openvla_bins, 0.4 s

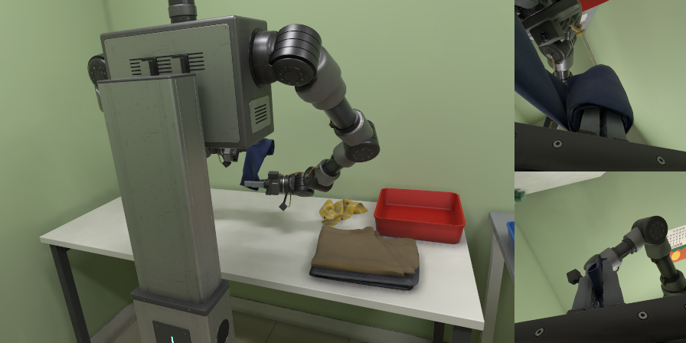R -34 43 1324, -98 -3 17, -17 31 -94, 8. L 4 -91 1313, 98 3 -17, 12 -81 57, 4. Base. Camera 636, -8 -95 -30

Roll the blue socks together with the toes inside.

129 127 131 132 128 127 0 128 128 128 128 128 128 0 128 128 128
